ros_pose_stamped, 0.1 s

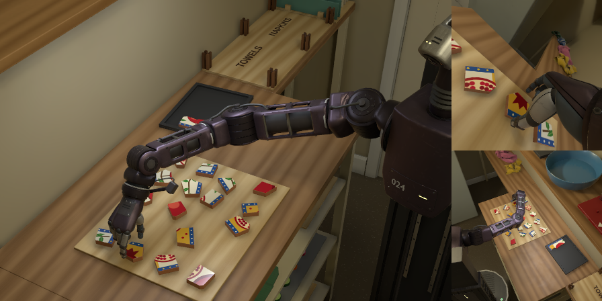R 558 -446 42, 0 0 -100, 95 31 0, 39, tips 13 4 105, 13 74 106, 5 37 62, -8 34 56, -18 33 50. Base. Camera 1179 465 1138, -57 -56 -60, -70 71 1
pose: {position: {x: 0.5581, y: -0.4460, z: 0.0421}, orientation: {x: -0.588, y: -0.809, z: 0.000, w: 0.003}}
gripper: {position: 0.0386}
thumb: {thumb_x: 0.0130, thumb_y: 0.0042, thumb_z: 0.1049}
index: {index_x: 0.0129, index_y: 0.0740, index_z: 0.1056}
middle: {middle_x: 0.0054, middle_y: 0.0368, middle_z: 0.0620}
ring: {ring_x: -0.0082, ring_y: 0.0337, ring_z: 0.0556}
little: {little_x: -0.0181, little_y: 0.0331, little_z: 0.0497}
base: {forward: 0.0000, left: 0.0000, turn_left: 0.000}

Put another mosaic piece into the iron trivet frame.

pose: {position: {x: 0.5569, y: -0.4462, z: 0.0422}, orientation: {x: -0.588, y: -0.809, z: 0.000, w: 0.003}}
thumb: {thumb_x: 0.0130, thumb_y: 0.0044, thumb_z: 0.1049}
index: {index_x: 0.0129, index_y: 0.0739, index_z: 0.1056}
middle: {middle_x: 0.0054, middle_y: 0.0369, middle_z: 0.0617}
little: {little_x: -0.0179, little_y: 0.0331, little_z: 0.0491}
base: {forward: 0.0001, left: 0.0000, turn_left: 0.000}
